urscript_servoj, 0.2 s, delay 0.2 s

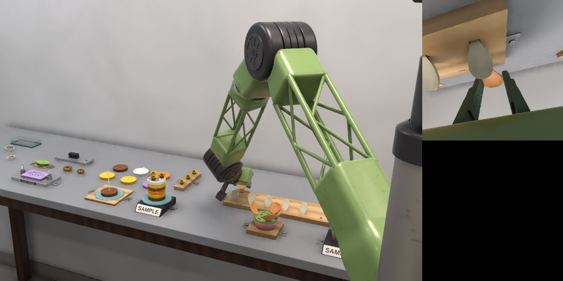R joints -12 49 98 -105 36 -41, 1041 73 42, 67 -43 -60, 54 84 0, 38. Torso joints 571. Base. Camera -390 433 695, 93 -16 -32, -17 -99 2
servoj([-0.2126, 0.8531, 1.7176, -1.8307, 0.6222, -0.7169])
rq_move(161)
set_torso([0.571])
set_base([0.000, 0.000, 0.0000])

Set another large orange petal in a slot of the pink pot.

servoj([-0.2142, 0.8607, 1.7156, -1.8382, 0.6345, -0.7145])
rq_move(162)
set_base([0.000, 0.000, 0.0001])
